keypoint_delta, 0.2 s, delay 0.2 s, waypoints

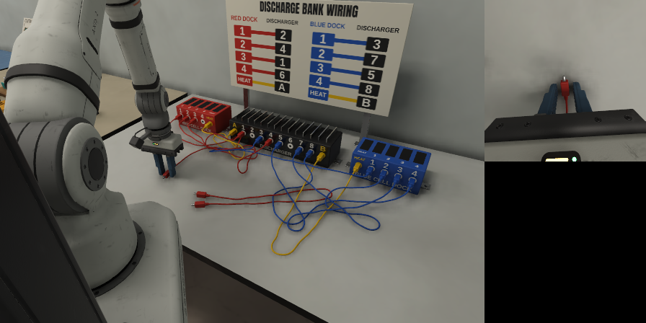R -244 541 771, 0 100 -1, -94 0 35, 26. Base. Camera 1316, -2 56 83, 100 4 0

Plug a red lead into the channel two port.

R500500500476499509524499491 B500500500
